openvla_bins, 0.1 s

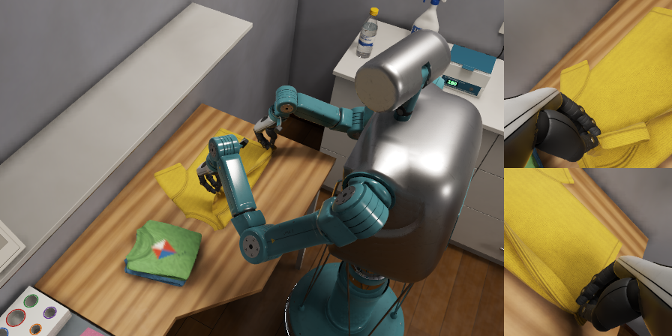R 62 -76 1676, 26 73 63, -84 -16 52, 0, tips 12 45 122, 22 51 124, 3 56 125. L -108 63 1503, 25 74 63, 85 15 -51, 0, tips 14 -46 122, 23 -54 125, 5 -54 125. Base. Camera 1272, 4 -64 -76

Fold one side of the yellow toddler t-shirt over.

127 128 129 126 131 126 0 128 128 128 128 128 128 128 128 128 125 130 133 126 130 126 0 128 128 128 128 128 128 128 128 128 128 128 128
